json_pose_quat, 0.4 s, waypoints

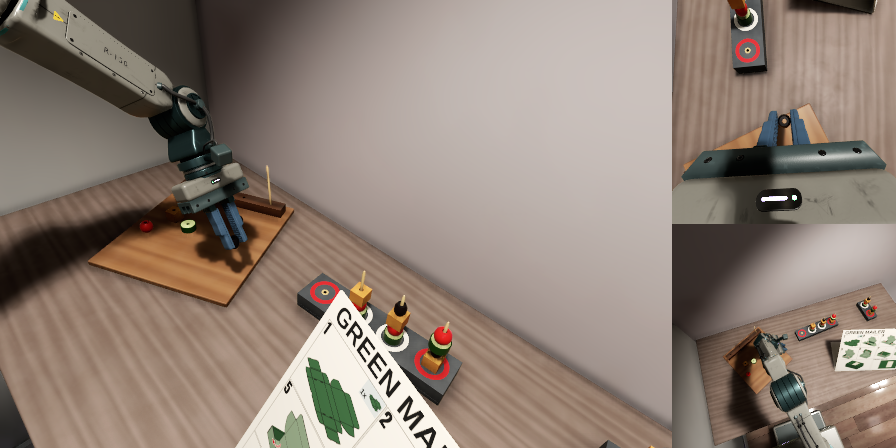R 634 -23 109, 4 -50 -87, -100 -8 0, 17. Base. Camera 363 -480 547, 61 51 -61, 68 -72 8
{"arm": {"position": [0.634, -0.023, 0.109], "rotation": [0.176, 0.710, -0.656, 0.188], "gripper": 0.017}, "base": [0.000, 0.000, 0.000]}

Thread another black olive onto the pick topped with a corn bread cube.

{"arm": {"position": [0.672, -0.109, 0.144], "rotation": [0.174, 0.709, -0.656, 0.192], "gripper": 0.015}}
